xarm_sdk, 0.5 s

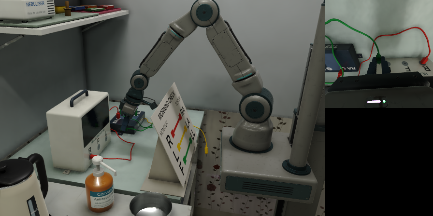R 578 -19 86, 32 0 -95, -4 100 -1, 13. Base. Camera 217 1084 645, 16 -91 -38, -98 -19 2
arm.set_servo_cartesian([578.4, -19.0, 85.9, -179.6, 18.5, -177.8])
arm.set_gripper_position(98)
base.move(0.0, 0.0, 0.0)

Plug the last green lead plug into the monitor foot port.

arm.set_servo_cartesian([599.5, 73.2, 56.2, -180.1, 25.8, -181.6])
arm.set_gripper_position(0)
